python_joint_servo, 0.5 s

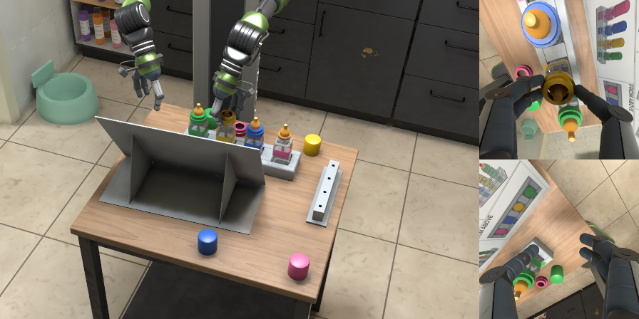R joints -2 1 91 27 -61 135, 522 -160 162, 0 0 -100, -76 -65 -1, 60, tips 0 -39 145, 12 38 147, -12 38 147. L joints -16 8 80 14 -52 158, 548 63 145, -3 1 -100, 83 -55 -3, 41, tips 0 29 145, 12 -29 146, -12 -29 146. Torso joints 844. Base. Camera 1981 179 1299, -74 -4 -68, -9 99 4
right.servo_j([-0.036, 0.011, 1.594, 0.477, -1.068, 2.353])
right.gripper.move(0.060)
right.move_thumb(0.000, -0.039, 0.145)
right.move_index(0.012, 0.038, 0.147)
right.move_middle(-0.012, 0.038, 0.147)
left.servo_j([-0.287, 0.139, 1.401, 0.238, -0.906, 2.756])
left.gripper.move(0.041)
left.move_thumb(0.000, 0.029, 0.145)
left.move_index(0.012, -0.029, 0.146)
left.move_middle(-0.012, -0.029, 0.146)
torso.move(0.844)
base.move(0.000, 0.000, 0.000)

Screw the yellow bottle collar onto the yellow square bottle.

right.move_thumb(0.000, -0.040, 0.145)
left.servo_j([-0.289, 0.146, 1.348, 0.246, -0.860, 2.743])
left.gripper.move(0.026)
left.move_thumb(0.000, 0.008, 0.138)
left.move_index(0.012, -0.010, 0.141)
left.move_middle(-0.012, -0.009, 0.139)
